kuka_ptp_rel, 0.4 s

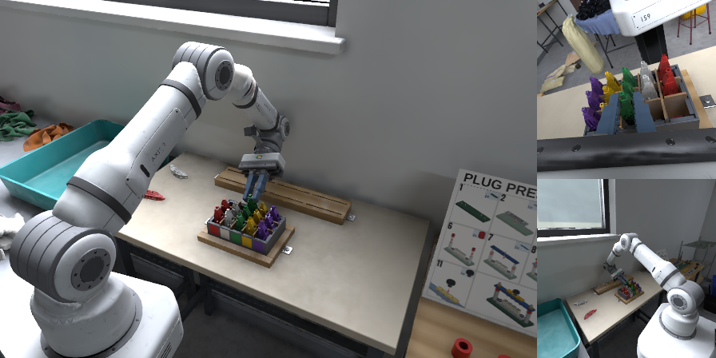R joints 12 59 78 -12 108 9, 483 -139 98, -91 -1 -41, 12 95 -29, 17. Torso joints 533. Base. Camera -243 -420 688, 78 25 -57, 31 -95 0

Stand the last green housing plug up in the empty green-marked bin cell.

PTP_REL {A1 -0.01, A2 1.16, A3 -0.52, A4 0.05, A5 -0.61, A6 0.15}
GRIP(10.1)
